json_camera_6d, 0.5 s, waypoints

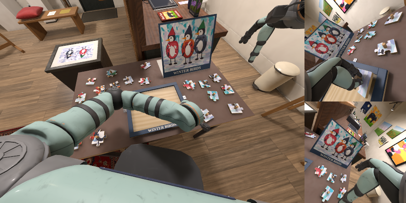R 308 -170 328, 5 49 87, 18 -86 48, 81, tips 13 -10 103, 18 89 104, 3 90 105. L 153 54 507, 4 50 87, -27 84 -47, 3, tips 13 -30 104, 21 -44 105, 5 -47 105. Camera 529, -4 -50 -87
{"right": {"position": [0.308, -0.170, 0.328], "rotation": [-0.983, -0.134, 0.128, 0.180, -0.859, 0.479], "gripper": 0.081, "thumb": [0.013, -0.010, 0.103], "index": [0.018, 0.089, 0.104], "middle": [0.003, 0.090, 0.105]}, "left": {"position": [0.153, 0.054, 0.507], "rotation": [0.961, 0.219, -0.169, -0.274, 0.840, -0.468], "gripper": 0.003, "thumb": [0.013, -0.030, 0.104], "index": [0.021, -0.044, 0.105], "middle": [0.005, -0.047, 0.105]}}

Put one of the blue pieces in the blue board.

{"right": {"position": [0.308, -0.170, 0.328], "rotation": [-0.983, -0.133, 0.128, 0.179, -0.859, 0.480], "gripper": 0.081, "thumb": [0.013, -0.010, 0.103], "index": [0.018, 0.089, 0.104], "middle": [0.003, 0.090, 0.105]}, "left": {"position": [0.153, 0.059, 0.516], "rotation": [0.953, 0.238, -0.188, -0.299, 0.839, -0.455], "gripper": 0.000, "thumb": [0.014, -0.038, 0.102], "index": [0.019, -0.039, 0.103], "middle": [0.005, -0.041, 0.102]}}
